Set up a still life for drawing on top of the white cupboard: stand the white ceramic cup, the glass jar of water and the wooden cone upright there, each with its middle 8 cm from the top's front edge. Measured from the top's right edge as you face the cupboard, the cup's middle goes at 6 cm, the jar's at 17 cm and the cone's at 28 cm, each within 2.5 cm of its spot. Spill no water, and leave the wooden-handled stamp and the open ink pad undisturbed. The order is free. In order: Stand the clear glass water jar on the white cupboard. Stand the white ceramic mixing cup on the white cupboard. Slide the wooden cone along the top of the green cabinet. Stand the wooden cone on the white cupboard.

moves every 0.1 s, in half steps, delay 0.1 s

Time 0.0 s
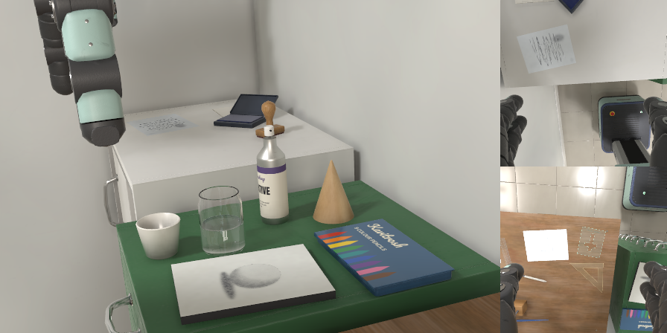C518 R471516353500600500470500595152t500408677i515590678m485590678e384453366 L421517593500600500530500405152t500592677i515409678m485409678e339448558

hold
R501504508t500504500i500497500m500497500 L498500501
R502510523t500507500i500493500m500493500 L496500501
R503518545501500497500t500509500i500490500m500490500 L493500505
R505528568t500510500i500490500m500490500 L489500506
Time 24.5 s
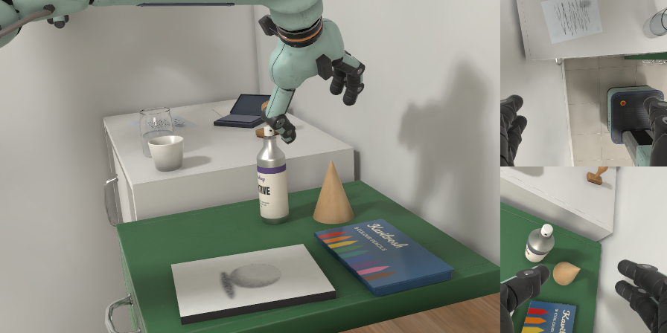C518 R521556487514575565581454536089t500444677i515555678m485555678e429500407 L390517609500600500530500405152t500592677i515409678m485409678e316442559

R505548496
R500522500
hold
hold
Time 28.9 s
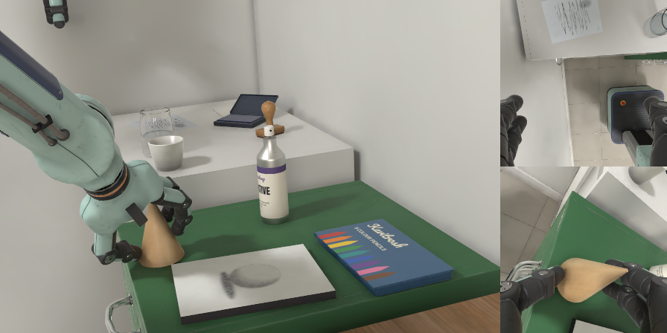C518 R453593466512573567579452539050t500464676i515537678m485536678e411485361 L390517609500600500530500405152t500592677i515409678m485409678e316442559

R466502499
R470500500
R481500500
hold
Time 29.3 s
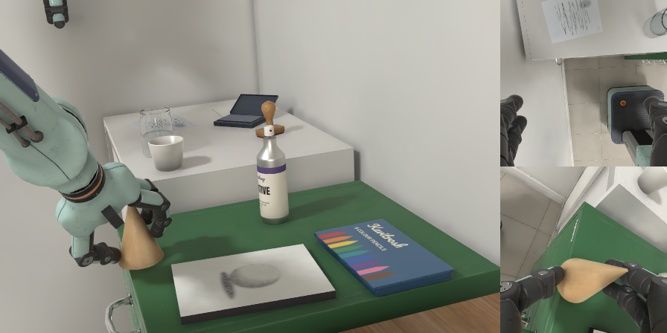C518 R446593466511574567579452539050t500464676i515536678m485536678e409483361 L390517609500600500530500405152t500592677i515409678m485409678e316442559

hold
hold
Ri500499500
R500502500498500501500i500499500m500499500
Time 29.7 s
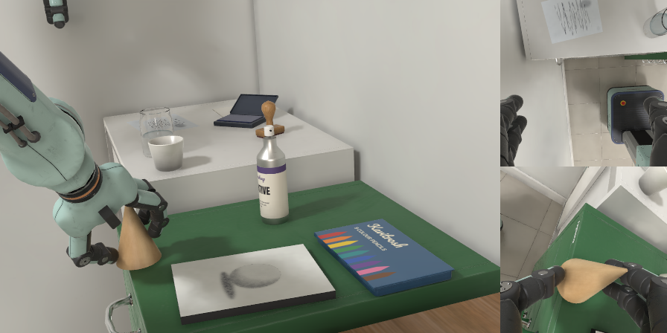C518 R446593466511574567579452539050t500464676i515536678m485536678e408482361 L390517609500600500530500405152t500592677i515409678m485409678e316442559

R501504502494502500500t500499500i500501500m500501500
R499504503490504497500
R499504503486506496500t500498500i500501500m500501500
R498504501484508497500t500498500i500501500m500501500
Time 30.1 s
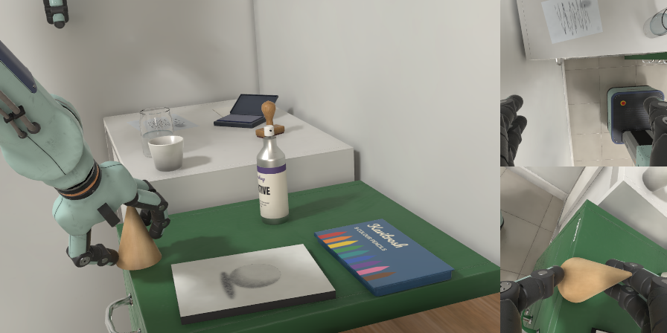C518 R446594466513577563579453540052t500463676i515538678m485538678e409479365 L390517609500600500530500405152t500592677i515409678m485409678e316442559

R498504501482510498500t500496500i500504500m500503500
R499502503482510498500t500492500i500508500m500507500
R499500503484508497500t500489500i500512499m500512499
R499502503484508497500t500489500i500510500m500511500
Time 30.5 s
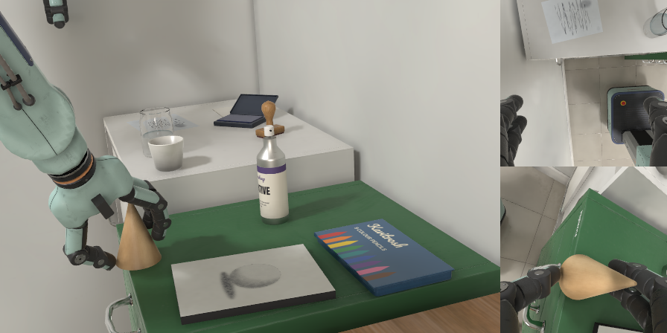C518 R446594467518583553581457540064t500457676i515543678m485543678e407467381 L389517609500600500530500405152t500592677i515409678m485409678e316442559

R500502500484508497500i500505500m500506500
R501506502486506496500m500501500
R503518501490504497500
R502520499
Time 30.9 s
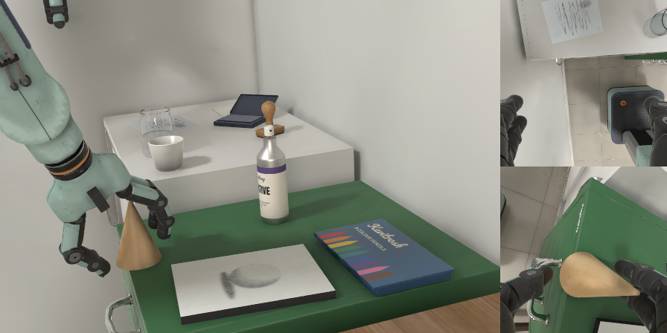C518 R446596467522587544582459540080t500448676i515551678m485551678e404460396 L389517609500600500530500405152t500592677i515409678m485409678e316442559

R501512497
hold
R498500501
R500500500498500501500
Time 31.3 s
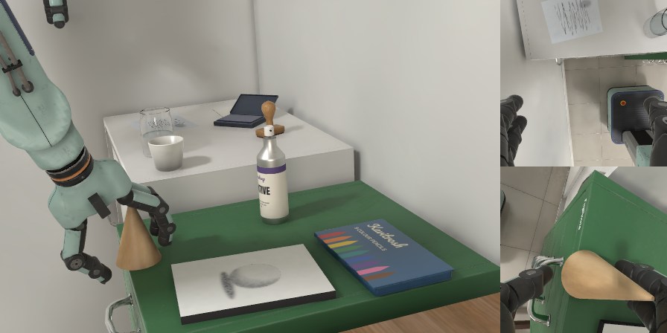C518 R446598466523588543582459540080t500448676i515550678m485550678e405460399 L389517609500600500530500405152t500592677i515409678m485409678e316442559

R500500500
hold
hold
Rt500504500i500497500m500496500
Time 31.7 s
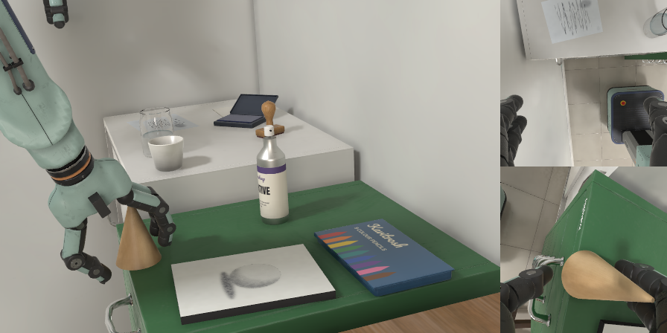C518 R446598466523588542582460541080t500448676i515550678m485550678e405460400 L389517609500600500530500405152t500592677i515409678m485409678e316442559

Rt500505500i500495500m500495500
Rt500505500i500495500m500495500
Rt500505500i500495500m500495500
Rt500505500i500495500m500495500
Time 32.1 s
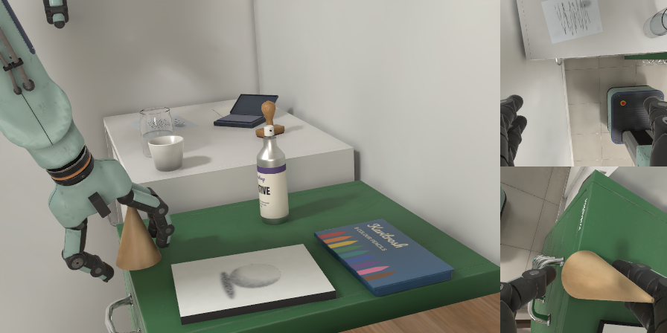C518 R446598466523588542582460541071t500453676i515546678m485546678e405460400 L389517609500600500530500405152t500592677i515409678m485409678e316442559

Rt500505500i500495500m500495500
Rt500505500i500495500m500495500
Rt500505500i500499500m500500501
Rt500501500i500499500m500499500
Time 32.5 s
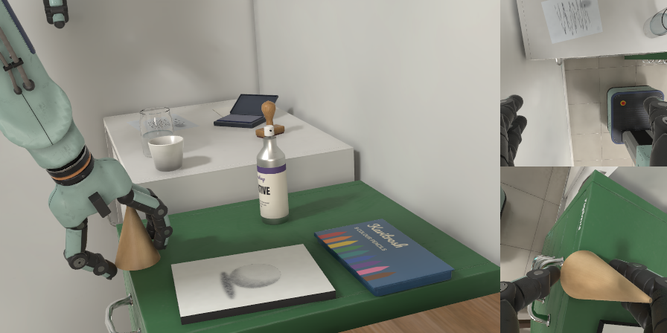C518 R446598466523588542582460541061t500458676i515542678m485541678e405460400 L389517609500600500530500405152t500592677i515409678m485409678e316442559

Rt500509499i500492499m500492499
Rt500518496i500484497m500484497
Rt500525493i500480495m500480495
Rm500481496
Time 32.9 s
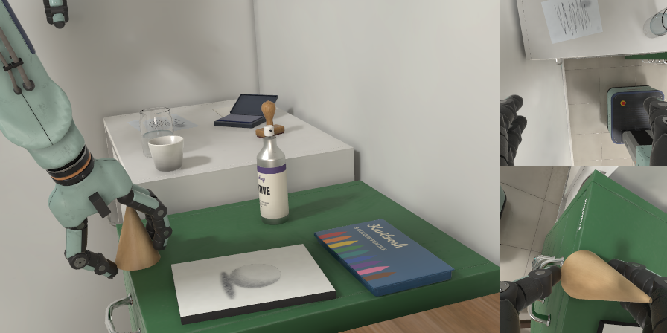C518 R446598466523588542582460541058t500460676i515540678m485540678e405460400 L390517609500600500530500405152t500592677i515409678m485409678e316442559

Rt500526493i500479496m500480496
hold
hold
R500486500
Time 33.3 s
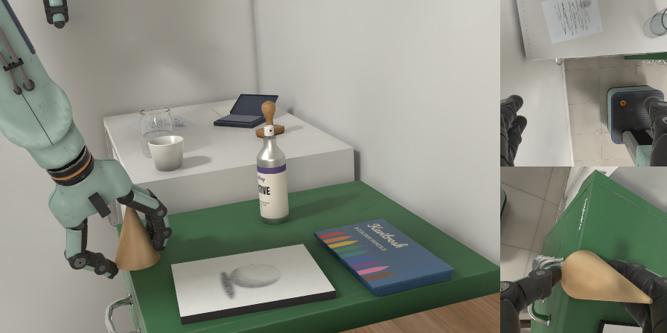C518 R446598466523588542582460541057t500460676i515540678m485539678e405460400 L390517609500600500530500405152t500592677i515409678m485409678e316442559

R500470500
R499446504
R497428510
R497412527500502500500
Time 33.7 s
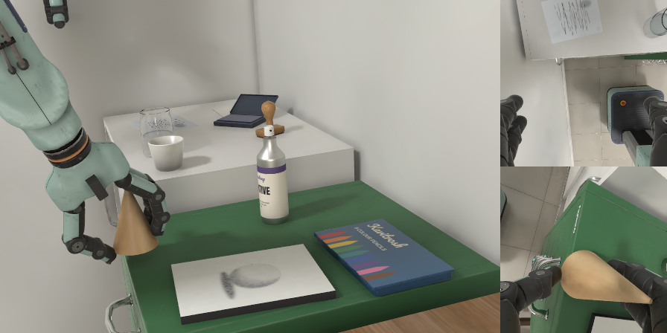C518 R446590467523588542582459541057t500460676i515540678m485539678e401456399 L390517609500600500530500405152t500592677i515409678m485409678e316442559

R495408546500504500500
R493420570500504500500e456464532
R491438584500506500500e472478546
R493454594500506500500e479486562
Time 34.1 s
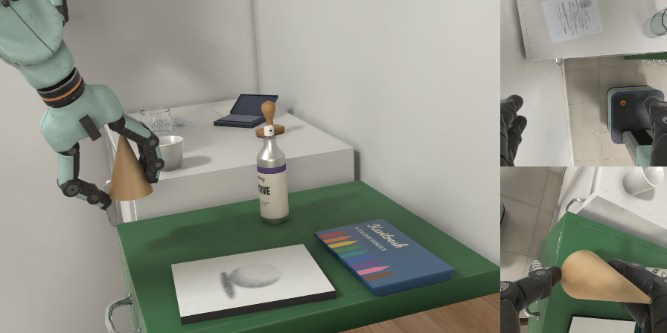C518 R445572478524588542583459538057t500460676i515540678m485539678e389447402 L389517609500600500530500405152t500592677i515409678m485409678e316442559

R489462601500506500500e479490573
R488464604500506500500
R488462604500506500500
R490462603500506500500
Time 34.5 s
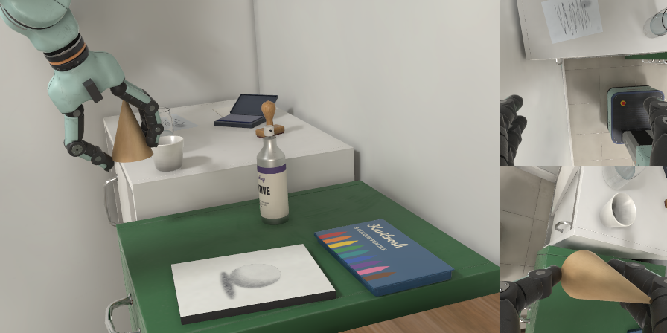C518 R442564500525588540585460535057t500460676i515540678m485539678e385444416 L389517609500600500530500405152t500592677i515409678m485409678e316442559

R488462606499506498500
R488462606501508497500
R488462606501508497500
R488462606500506500500
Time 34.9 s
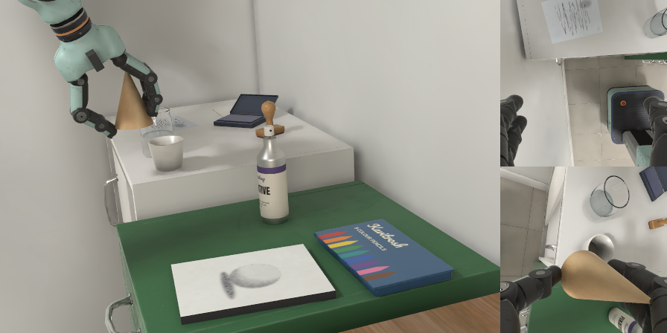C518 R440556522528588539586460530057t500460676i515540678m485539678e380445433 L389517609500600500530500405152t500592677i515409678m485409678e316442559

R491462607500506500500
R489464608502506499500
R488464606501506497500
R488466606501506497500
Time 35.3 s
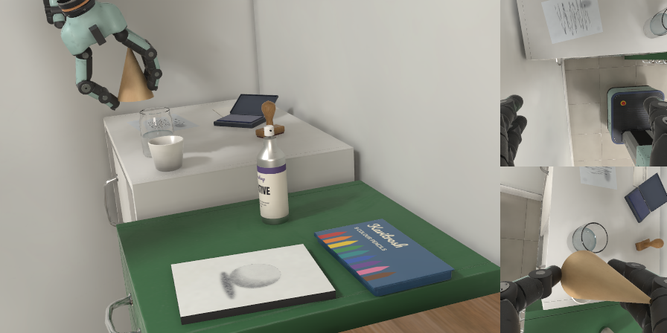C518 R438548545529588537588460526057t500460676i515540678m485539678e376449448 L390517609500600500530500405152t500592677i515409678m485409678e316442559

R489470608502506499500
R489482608502506499500
R488492606502506499500
R490518597
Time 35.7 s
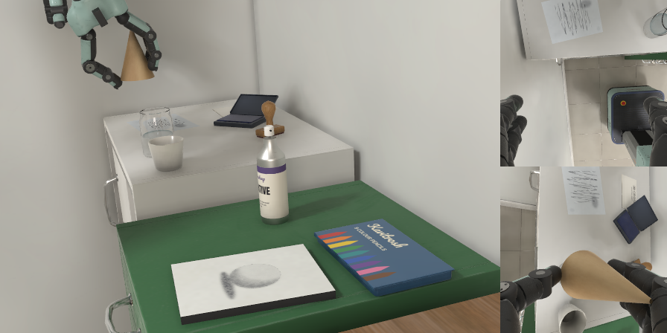C518 R435543568531588536589460522057t500460676i515540678m485539678e373458465 L390517609500600500530500405152t500592677i515409678m485409678e316442559

R492548586501502497500
R493578566501502497500
R495596546
R500600525
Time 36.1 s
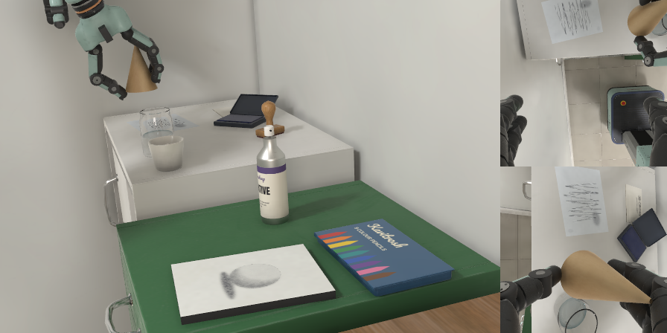C518 R433555584532588535589460520057t500460676i515540678m485539678e372474481 L389517609500600500530500405152t500592677i515409678m485409678e316442559

R503596508
R502578499
R499554498
R499526498
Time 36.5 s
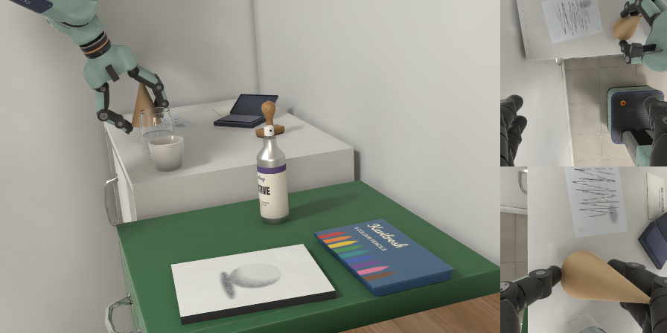C518 R433574587532588535589459520057t500460676i515540678m485539678e373483487 L390517609500600500530500405152t500592677i515409678m485409678e316442559

R501508497
hold
hold
R500500500499500504500
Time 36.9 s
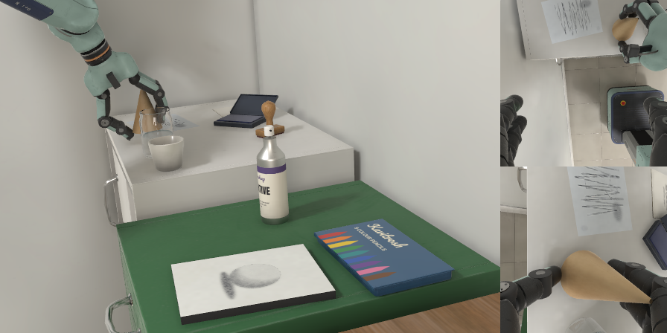C518 R434576587532588536589459520057t500460676i515540678m485539678e374484487 L390517609500600500530500405152t500592677i515409678m485409678e316442559

R503502501499500509500
R504506501496500514500
R506508500496500518500
R507508502495500523500
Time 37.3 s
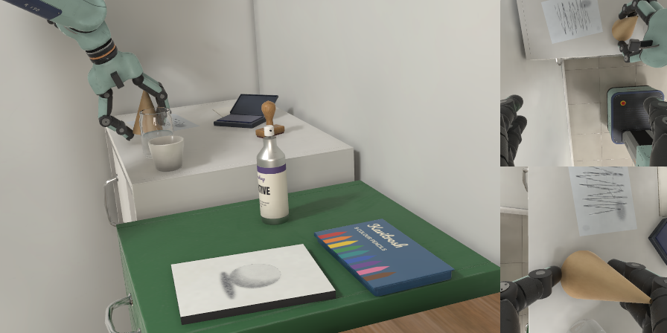C518 R434577587526591534592466521057t500460676i515540678m485539678e377487487 L390517609500600500530500405152t500592677i515409678m485409678e316442559

R509508501495500521500
R506514500497500516500
R502516499499500509500
R500512500
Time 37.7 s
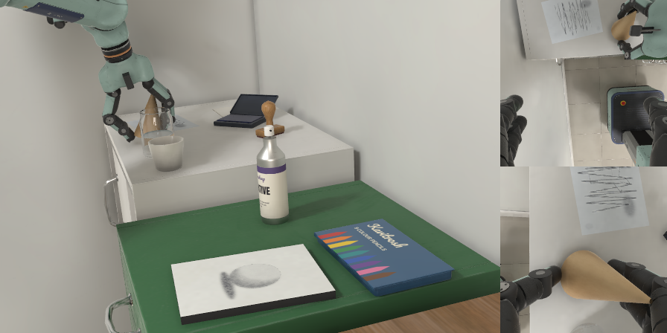C518 R435580587513594531596479521057t500460676i515540678m485539678e383498488 L390517609500600500530500405152t500592677i515409678m485409678e316442559

hold
hold
Rt500519495i500484497m500485497
Rt500507499i500495499m500495499
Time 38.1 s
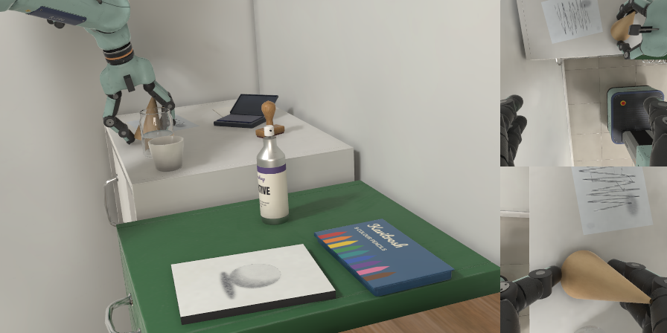C518 R435580587513594531596480521057t500460676i515540678m485539678e384500489 L389517609500600500530500405152t500592677i515409678m485409678e316442559

Rt500499500i500501500m500501500
hold
Rt500499500
Rt500499500i500500499m500501500
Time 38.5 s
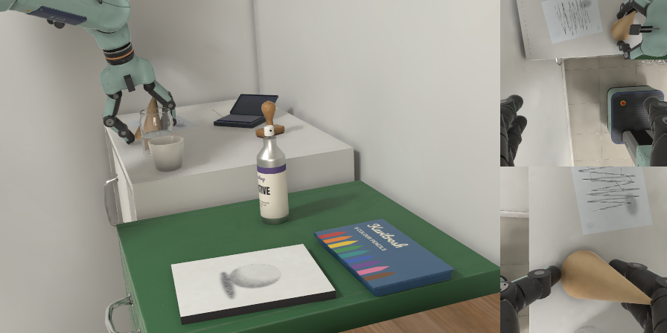C518 R435580587513594531596480521060t500459676i515542678m485542678e384500488 L390517609500600500530500405152t500592677i515409678m485409678e316442559

Rt500496500i500502500m500502500
Rt500491500i500506500m500506500
Rt500486500i500510500m500510500
Rt500482500i500511500m500511500
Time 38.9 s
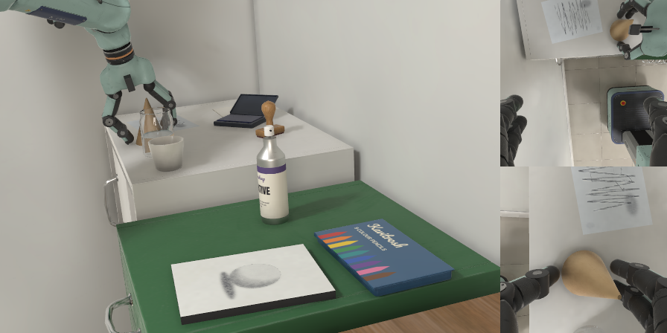C518 R435580587513594531596480521068t500455676i515546678m485546678e384500488 L390517609500600500530500405152t500592677i515409678m485409678e316442559

Rt500483500i500506500m500507500
Rt500487500m500503500
Rt500491500
hold
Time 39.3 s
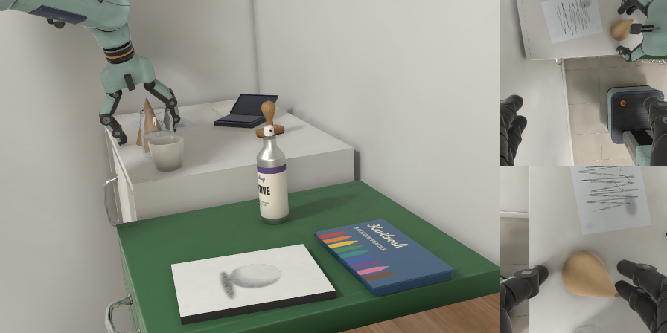C518 R435580587512594531596480521090t500441676i515554678m485554678e384500488 L390517609500600500530500405152t500592677i515409678m485409678e316442559

Rt500495500
Rt500496501
Rt500497501
R498504501t500495500i500503500m500503500
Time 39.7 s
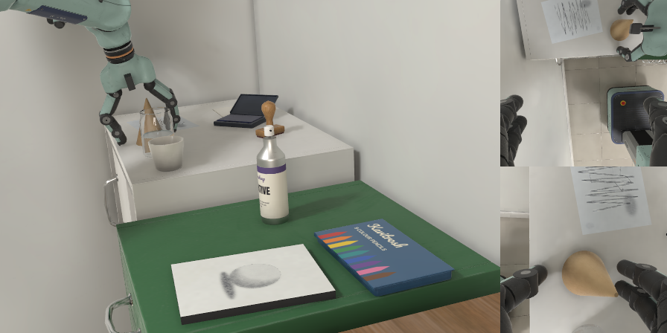C518 R435580587512594531596481521091t500441676i515554678m485554678e384500488 L389517609500600500530500405152t500592677i515409678m485409678e316442559

R498494501t500495500
R498476501m500502500
R499446498t500501500
R498422494t500505500
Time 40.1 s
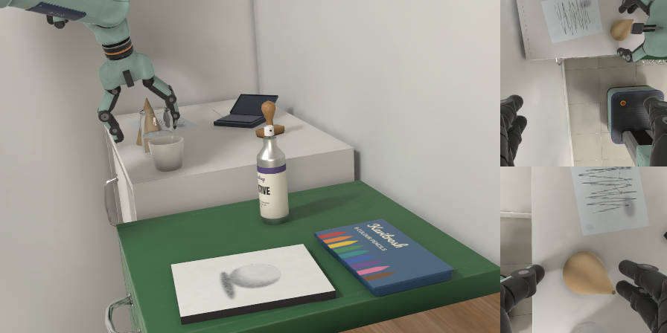C518 R435576587512594531596480521097t500436677i515556678m485556678e384499488 L389517609500600500530500405152t500592677i515409678m485409678e316442559

R490408484
R481406471
R473410454t500502500
R469422443t500501500
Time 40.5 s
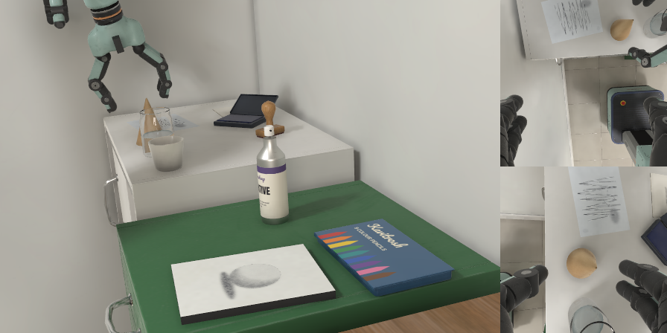C518 R432557582513594531596480521093t500441677i515556678m485556678e381486484 L389517609500600500530500405152t500592677i515409678m485409678e316442559

R466436440
R467448442
R473462454
R483476470
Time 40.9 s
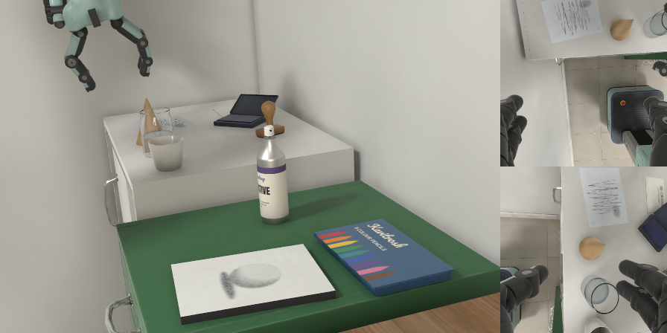C518 R425544570513594532596479521092t500442677i515556678m485556678e377466471 L390517609500600500530500405152t500592677i515409678m485409678e316442559

R493490486
hold
hold
hold
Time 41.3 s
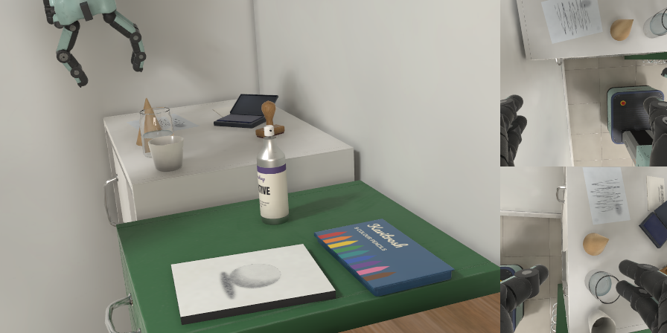C518 R424542567513594531596480521092t500442677i515556678m485556678e375461468 L389517609500600500530500405152t500592677i515409678m485409678e316442559

hold
hold
hold
hold
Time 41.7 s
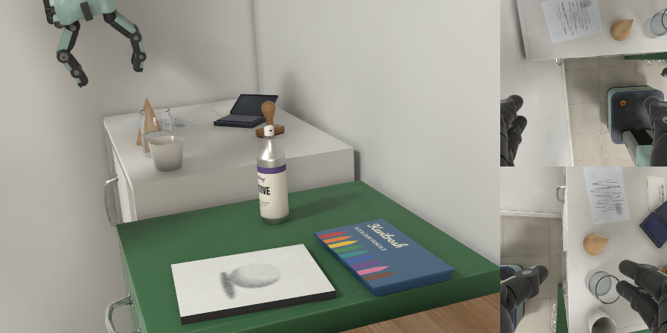C518 R424542567513594531596480521092t500442677i515556678m485556678e375462468 L389517609500600500530500405152t500592677i515409678m485409678e316442559

hold
hold
hold
hold
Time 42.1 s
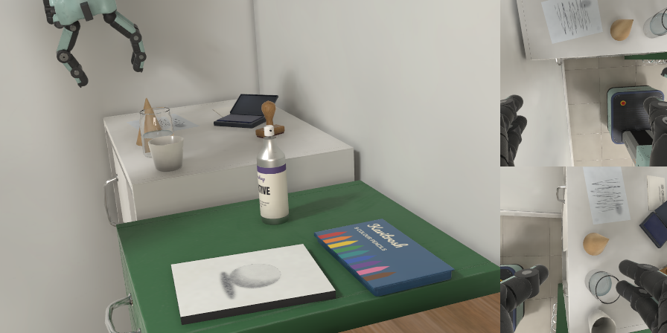C518 R424542567513594531596480521092t500442677i515556678m485556678e375462468 L389517609500600500530500405152t500592677i515409678m485409678e316442559

hold
hold
hold
hold
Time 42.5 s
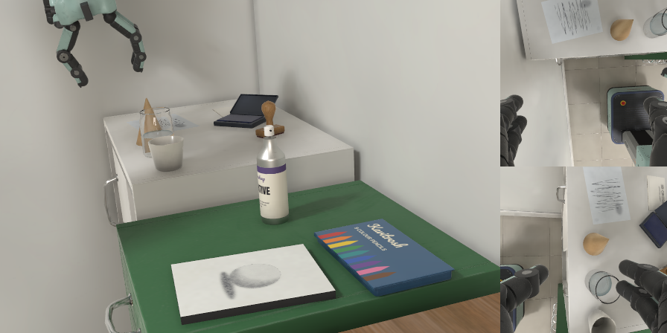C518 R424542567513594531596480521092t500442677i515556678m485556678e375462468 L389517609500600500530500405152t500592677i515409678m485409678e316442559

done
